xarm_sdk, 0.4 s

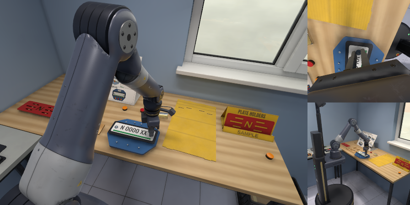R 507 -102 862, 0 -1 -100, -91 -42 1, 16. Base. Camera 3 -216 1426, 78 17 -60, 25 -97 5
arm.set_servo_cartesian([506.8, -101.9, 861.6, 179.6, -0.2, -65.2])
arm.set_gripper_position(121)
base.move(0.0, 0.0, 0.0)

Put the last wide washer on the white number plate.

arm.set_servo_cartesian([506.2, -101.7, 852.2, 179.6, -0.2, -65.2])
arm.set_gripper_position(0)
base.move(0.2, 0.3, 0.0)
